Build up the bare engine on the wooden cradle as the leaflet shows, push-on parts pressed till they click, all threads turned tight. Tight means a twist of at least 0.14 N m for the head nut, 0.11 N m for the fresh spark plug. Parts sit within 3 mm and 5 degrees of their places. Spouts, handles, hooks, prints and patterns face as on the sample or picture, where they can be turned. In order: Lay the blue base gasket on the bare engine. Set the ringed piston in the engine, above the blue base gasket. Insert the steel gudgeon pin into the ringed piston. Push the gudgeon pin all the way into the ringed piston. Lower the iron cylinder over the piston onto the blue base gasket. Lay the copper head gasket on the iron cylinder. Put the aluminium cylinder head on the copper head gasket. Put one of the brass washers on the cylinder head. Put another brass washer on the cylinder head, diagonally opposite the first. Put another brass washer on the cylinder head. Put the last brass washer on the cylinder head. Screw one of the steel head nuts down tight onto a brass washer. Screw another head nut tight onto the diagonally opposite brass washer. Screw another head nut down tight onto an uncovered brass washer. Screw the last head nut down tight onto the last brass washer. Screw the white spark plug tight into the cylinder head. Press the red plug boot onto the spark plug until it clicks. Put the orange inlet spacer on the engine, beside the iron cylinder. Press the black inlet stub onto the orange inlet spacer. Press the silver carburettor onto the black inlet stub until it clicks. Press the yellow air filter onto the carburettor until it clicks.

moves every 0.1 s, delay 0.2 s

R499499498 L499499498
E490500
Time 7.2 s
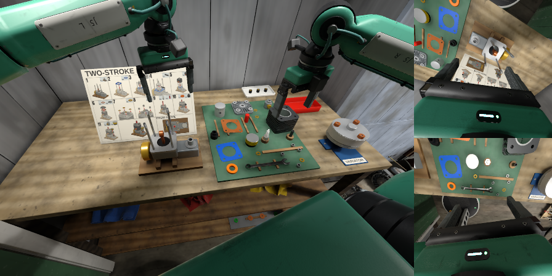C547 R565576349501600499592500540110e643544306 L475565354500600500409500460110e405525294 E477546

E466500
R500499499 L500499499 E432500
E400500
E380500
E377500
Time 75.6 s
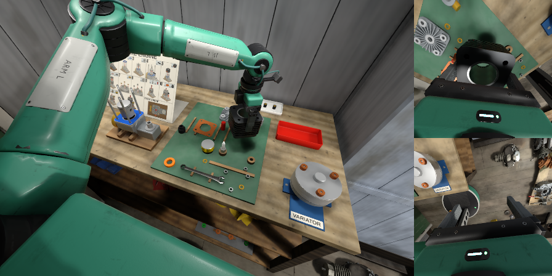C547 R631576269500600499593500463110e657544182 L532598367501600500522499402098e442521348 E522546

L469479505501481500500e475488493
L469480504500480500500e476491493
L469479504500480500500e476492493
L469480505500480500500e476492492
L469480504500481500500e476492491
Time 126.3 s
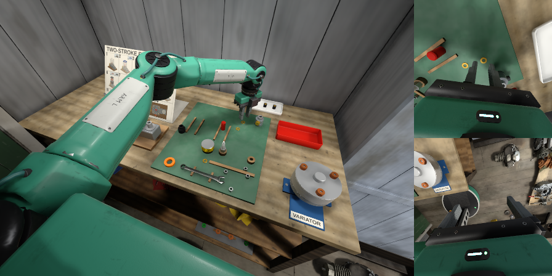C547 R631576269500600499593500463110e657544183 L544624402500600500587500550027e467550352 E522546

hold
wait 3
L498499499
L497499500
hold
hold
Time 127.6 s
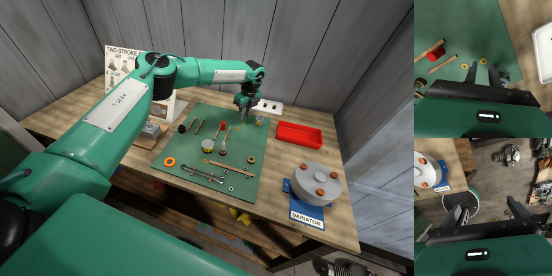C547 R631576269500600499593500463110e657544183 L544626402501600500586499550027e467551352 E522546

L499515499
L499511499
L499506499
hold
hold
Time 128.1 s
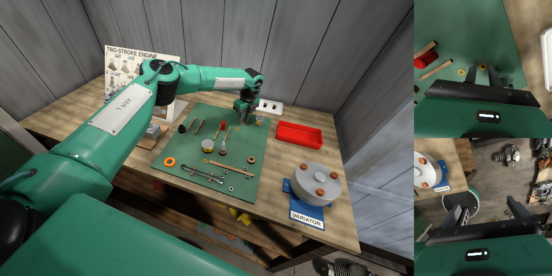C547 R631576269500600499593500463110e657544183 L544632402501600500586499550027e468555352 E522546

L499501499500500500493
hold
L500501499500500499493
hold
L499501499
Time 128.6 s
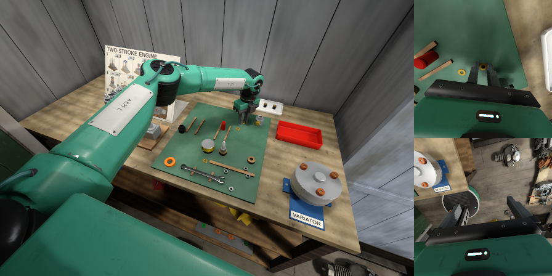C547 R631576269500600499593500463110e657544183 L544632402501600500586499550018e468555352 E522546

L499501499500500500500
L499501499500500500493
L499501499500500500504
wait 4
L499489499
L497476499
L487463498e486476502
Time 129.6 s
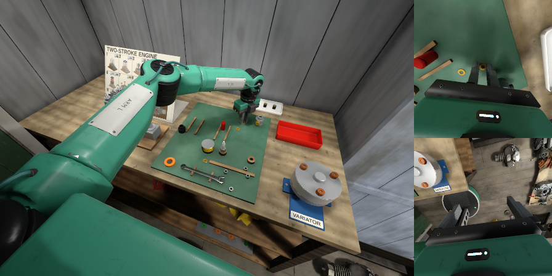C547 R631576269500600499593500463110e657544183 L544632402501600500586500550018e468554352 E522546

L476459495
L464460494
L456465493
L452470493
L450472493
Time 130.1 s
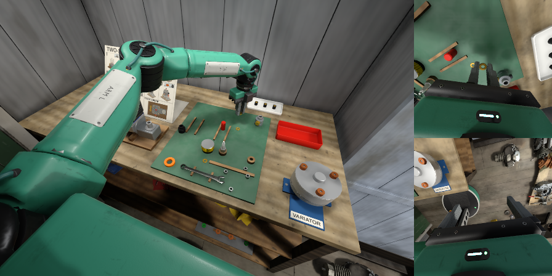C547 R631576269500600499593500463110e657544183 L534614400501600501586499550018e451540354 E522546

L449474492
L448476492
L448478492
L447478493
L447479493e456491486
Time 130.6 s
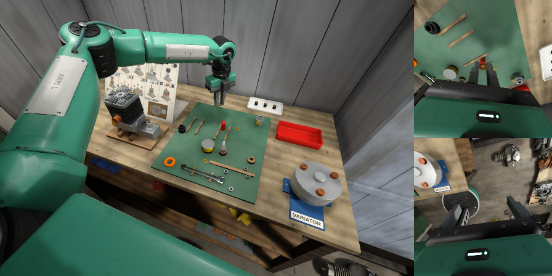C547 R632576269500600499593500463110e657544183 L509601396501600500586499550018e425533350 E522546

L447480493e456494484
L447481492e457496482
L446481492e457499480
L446482492e459501479
L447483492e461503478
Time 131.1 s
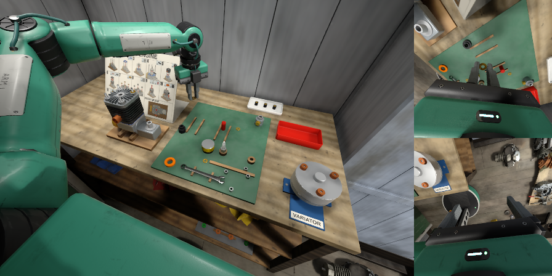C547 R632576269500600499593500463110e657544183 L482591392501600500587499550018e401530340 E522546

L447484492e462506477
L446484492e464507476
L446485492e466508475
L446486492e468509474
L446487492
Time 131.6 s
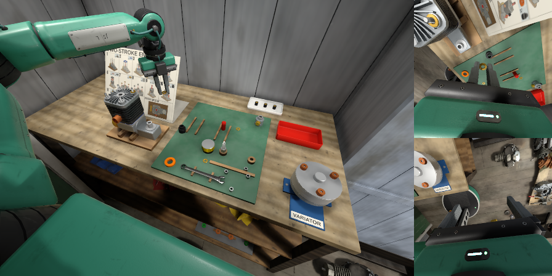C547 R632576269500600499593500463110e658544183 L457583389501600500587499550018e384532330 E522546

L445488492
L445490492
L445492492
L448495492500501500500
L452499493
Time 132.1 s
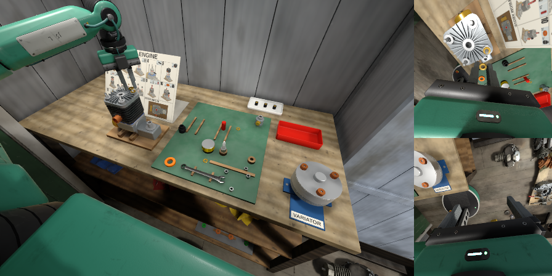C547 R632575269500600499593500463110e658544183 L426577385501600500587499550018e366541313 E522546

L464505494
L478509496
L490507498
hold
hold
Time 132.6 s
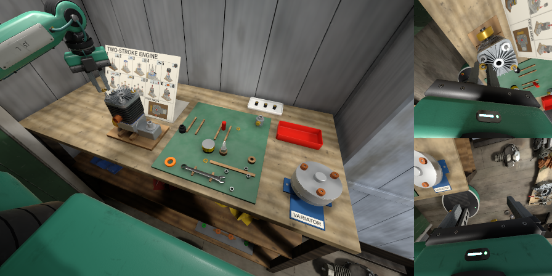C547 R632575269500600499593500463110e658544183 L408578382502600500587498549018e360547306 E522546

hold
hold
hold
L502499498
hold
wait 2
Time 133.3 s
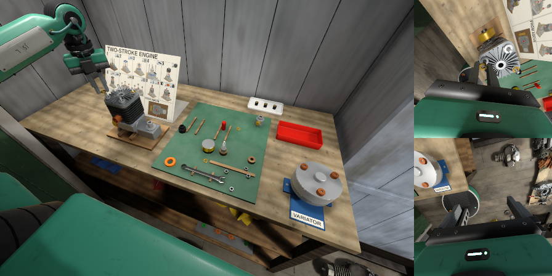C547 R632576269500600499593500463110e658544183 L407579382501600500587499549018e359548305 E522546

L500499500
L500500501500500501500
L500502502
L500504502
L500504500
L500505499
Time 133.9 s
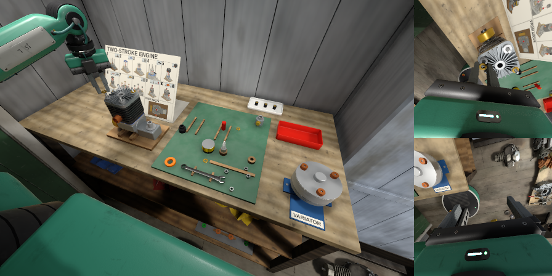C547 R632576269500600499593500463110e658544183 L407579383500600500587499549018e360547306 E522546

L500505499
L500505499
L500505499
L500505498
L500505499
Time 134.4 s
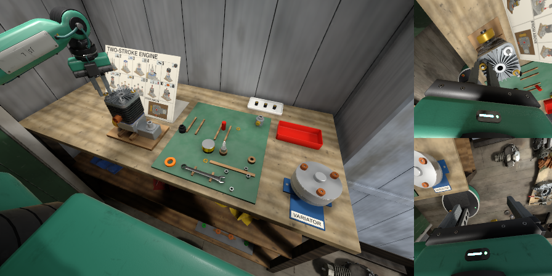C547 R632576269500600499593500463110e658544183 L408582383501600500587499549018e360548306 E522546

L500505499
L500504499
hold
hold
L500499499
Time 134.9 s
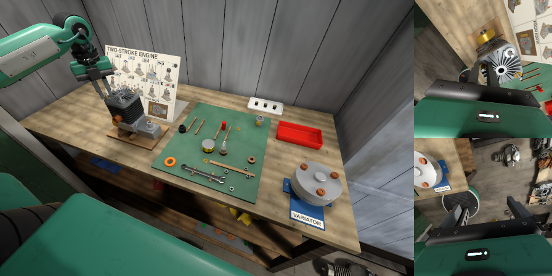C547 R632576269500600499593500463110e658544183 L408585383501600500587499549018e359548305 E522546

hold
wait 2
L500499499500500500510
L500499499500500500509
hold
hold
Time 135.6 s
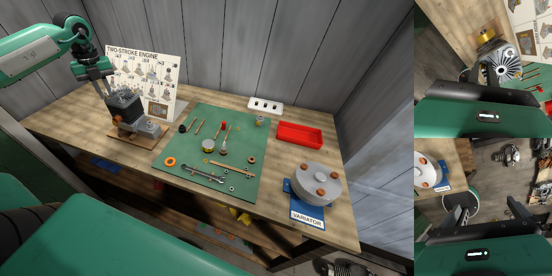C547 R632575269500600499593500463110e658544183 L408585383501600500587499549028e360548306 E522546

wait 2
L500490499
L502480499
L515473499
L531473499
L546482501
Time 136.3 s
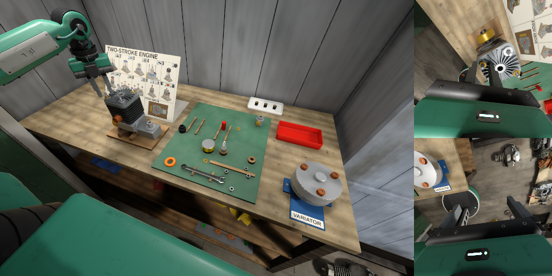C547 R632575269500600499593500463110e658544183 L408580383501600500587499549027e361546307 E522546

L554494502
L557503502e524481526
L557507502e526482526
L557509501e529484527
L557512501e532487528
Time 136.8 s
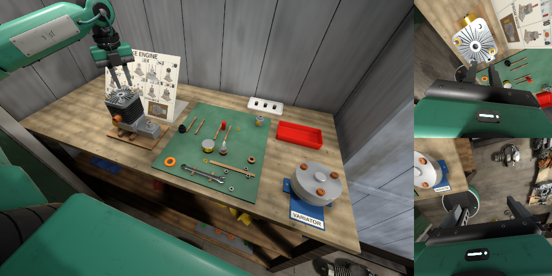C547 R632576269500600499593500463110e658544183 L431575384500600500587500549027e369539317 E522546

L556513502e533489527
L555514502e535492527
L554515502e538493527
L554517502e539494525
L554518502
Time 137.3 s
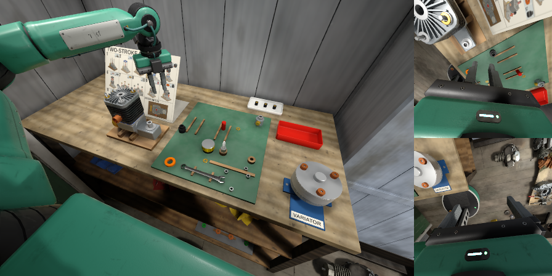C547 R632576269500600499593500463110e658544183 L460581386500600500587500549027e385532331 E522546

L554519502
L554519502
L553520502
L552522502
L551523503e549507516
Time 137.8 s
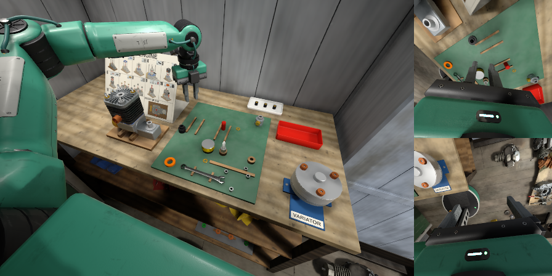C547 R632576269500600499593500463110e657544183 L491592388500600500587500549027e412532346 E522546

L550524503e549507513
L550525502
L549528502
L547530502
L542533502
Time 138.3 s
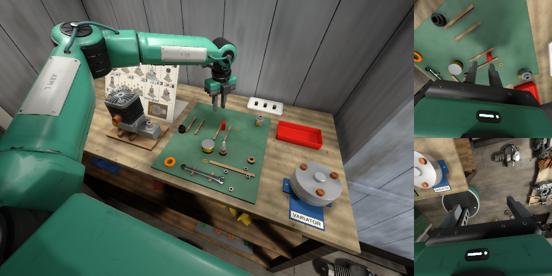C547 R632576269500600499593500463110e657544183 L518605390500600499587500549027e437537353 E522546

L535533502
L523530502
L512523500
L503513499
hold
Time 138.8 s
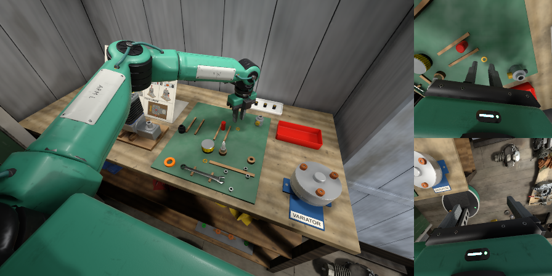C547 R631576269500600499593500463110e657544183 L536621391500600499587500549027e453545354 E522546

hold
L499499500
hold
hold
L497503498
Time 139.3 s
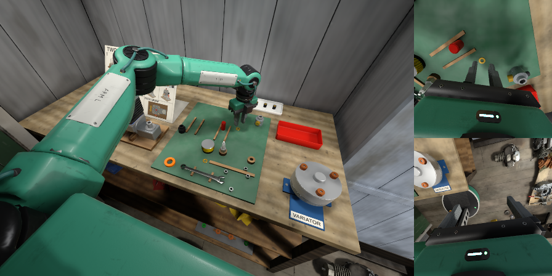C547 R631576269500600499593500463110e657544183 L537624391500600500587500549027e454547354 E522546

L496508498
L497514499
L499516500
L499515499
L499511499
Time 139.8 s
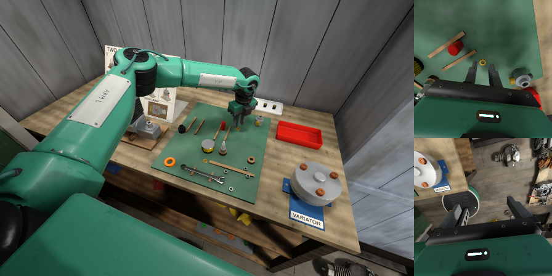C547 R631576269500600499593500463110e657544183 L537627391500600500587500549027e454549354 E522546

L499506499
hold
L499501499500500499493
hold
L499501500500500500493
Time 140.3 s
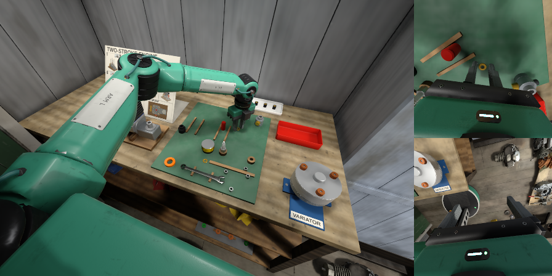C547 R631576269500600499593500463110e657544183 L537632391500600500587500550027e455552355 E522546

hold
L499501499500500500493
L499501499
hold
hold
L499489499
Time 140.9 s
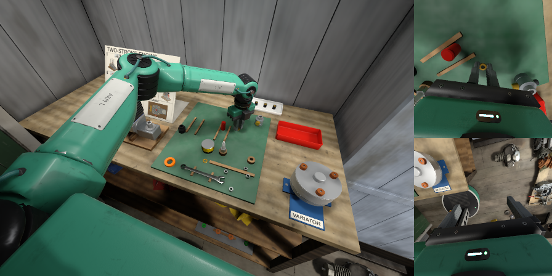C547 R631576269500600499593500463110e657544183 L537632391501600500587500550017e455552355 E522546

L497476499
L489463500
L478459500
L466460501
L458463502e463479497
L454467502e460481495
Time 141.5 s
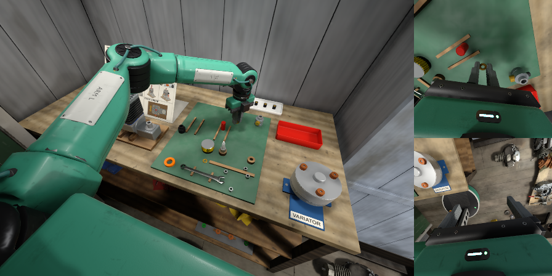C547 R631576269500600499593500463110e657544183 L531618391501600500587499549017e445543354 E522546

L452470502e459483493
L450473502
L449474503
L449476503
L449477503
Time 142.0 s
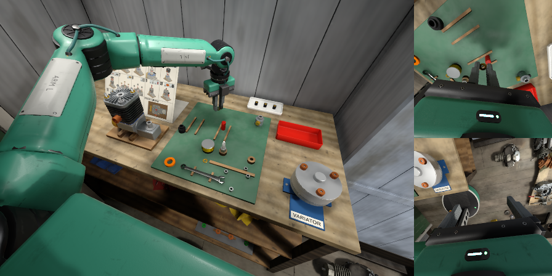C547 R632576269500600499593500463110e657544183 L510603392501600500587499549017e427535351 E522546

L449478502
L448479502
L447479503
L447480503
L448481503e468498481
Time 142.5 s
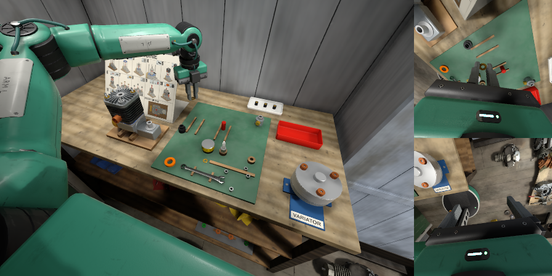C547 R632576269500600499593500463110e657544183 L481591393501600500587499549017e401533341 E522546

L447482502
L447483502
L447484503
L446485503
L446486503
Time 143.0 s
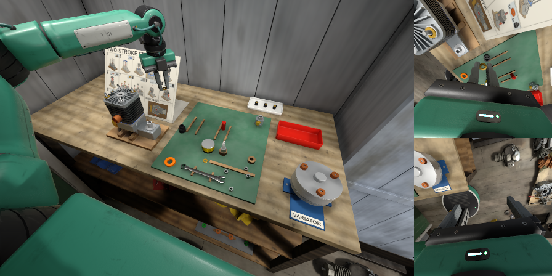C547 R632575269500600499593500463110e658544183 L454582395501600500587499549017e384534331 E522546

L446488503e478505481
L446489503e481505483
L448493502e483506484
L452498502
L465505502
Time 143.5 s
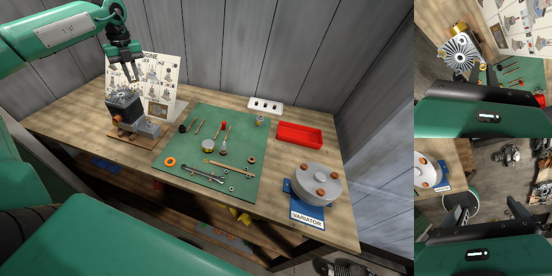C547 R632576269500600499593500463110e658544183 L426576397501600500587499549017e372537321 E522546

L478509501
L490507500
hold
hold
hold
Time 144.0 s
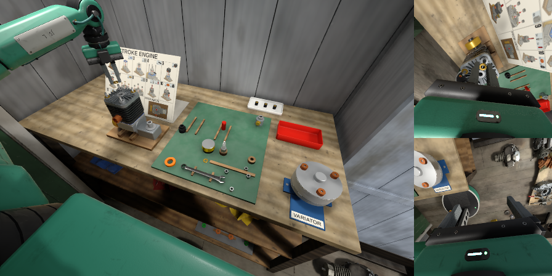C547 R632575269500600499593500463110e658544183 L413578398501600500587499549017e369540317 E522546

L501500499
L502502501
L502504501
L501505500
L500505499
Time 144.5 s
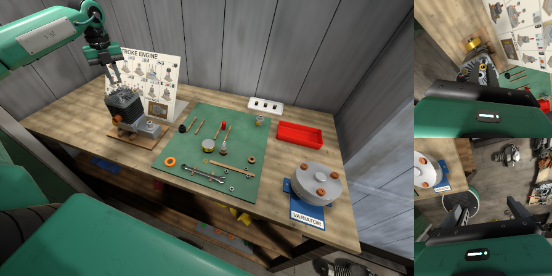C547 R632575269500600499593500463110e658544183 L413579398501600500587499549017e369540318 E522546

L500505499
L500505499
L500505499
L500505499
L500505499
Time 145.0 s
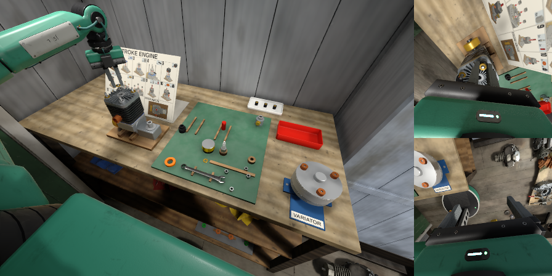C547 R632575269500600499593500463110e658544183 L413582398501600500587499549017e369541318 E522546

L500505499
L500505499
L500503499
hold
hold
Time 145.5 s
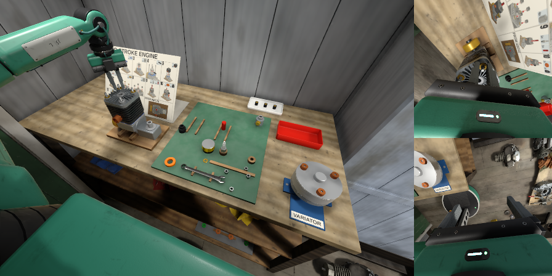C547 R632575269500600499593500463110e658544183 L413585399501600500587499549017e369542318 E522546

L500499499
hold
hold
hold
L500499499500500500510
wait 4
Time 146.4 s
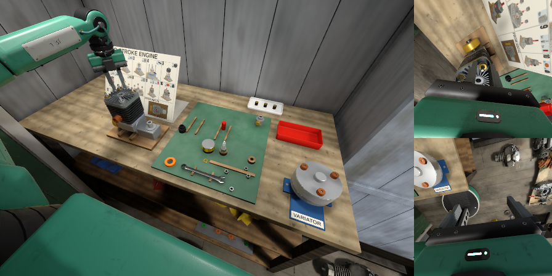C547 R632575269500600499593500463110e658544183 L413585399501600500587499549027e369542318 E522546

hold
L499490498
L502480497
L513472491
L525473483500499500500
L537484475
L545497471500499500500
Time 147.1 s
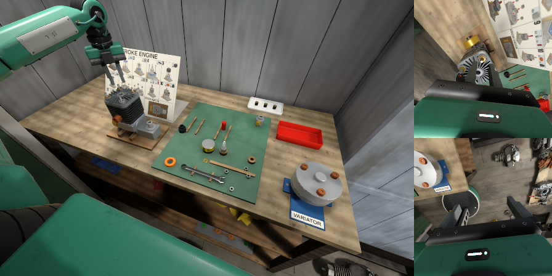C547 R632575269500600499593500463110e658544183 L418576395501600500587499550027e370540318 E522546

L548508469500499500500e505496505
L547513470500498500500e507493506
L546516470
L546518470500499499500
L546520471500499499500
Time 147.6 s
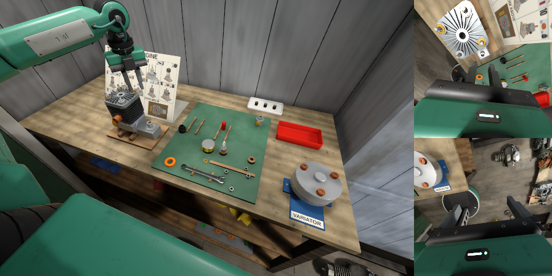C547 R632575269500600499593500463110e658544183 L442579381500600501585500552027e372537321 E522546

L545522471500498499500
L544523472
L543524472499499500500e522494519
L542526472499499500500e525494520
L542527473500498499500e528496521
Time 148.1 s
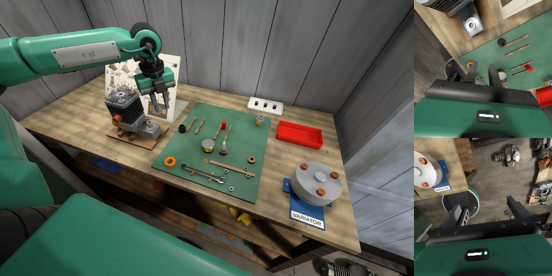C547 R632575269500600499593500463110e658544183 L463589368501600501584499554027e378537327 E522546

L541529474500498499500e531500522
L541530474e534501523
L539533475500499500500e536503523
L537535476
L533537479500499499500
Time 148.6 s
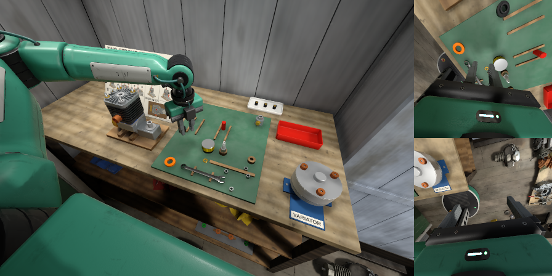C547 R632575269500600499593500463110e658544183 L487607353500600500583500556027e397535340 E522546

L527537482500498499500
L517531489
L509524494
L502513497
hold
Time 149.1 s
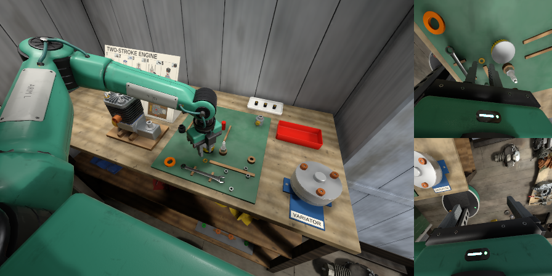C547 R632575269500600499593500463110e657544183 L499623346500600500581500558027e410540347 E522546

L499499500
L499499500
hold
hold
hold
L498500500
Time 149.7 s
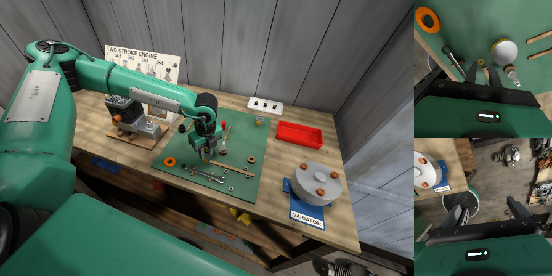C547 R632575269500600499593500463110e657544183 L500625346501600500581499558027e411542348 E522546

hold
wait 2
L497503498
L496508496
L497512497e501502501
L499513499
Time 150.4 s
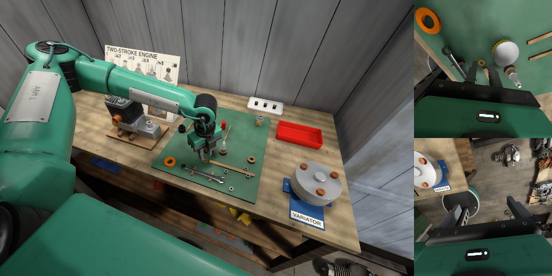C547 R632575269500600499593500463110e657544183 L499627345500600500581499558027e411543348 E522546

L500512500
L499509499
L499505499
hold
L499501500500500500493
